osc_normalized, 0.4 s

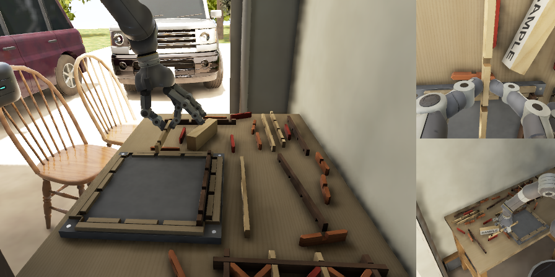R 427 344 97, 17 0 -98, 98 0 17, 6, tips 0 -15 176, 30 108 169, 0 14 178, -30 108 169. Base. Camera 615 -366 396, -8 89 -44, 100 8 -3

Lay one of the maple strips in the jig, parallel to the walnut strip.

[0.000, 0.000, 0.000, 0.000, 0.000, 0.000, 1.00, 0.000, 0.000, 0.000, 0.000, 0.000, 0.000, 0.000, 0.000, 0.000, 0.000, 0.000, 0.000, -0.208, 0.000, 0.000]
